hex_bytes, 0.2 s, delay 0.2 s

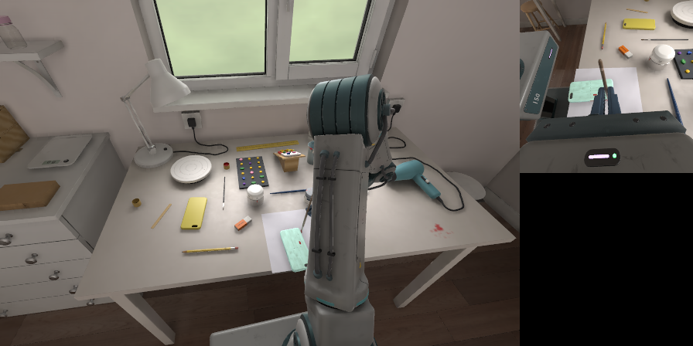R 156 559 441, -74 65 -17, -22 0 98, 5. Base. Head -11 42. Camera 1420, 0 67 74, 100 0 0

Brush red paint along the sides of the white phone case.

7FF82080187980C794FF0800800800800800
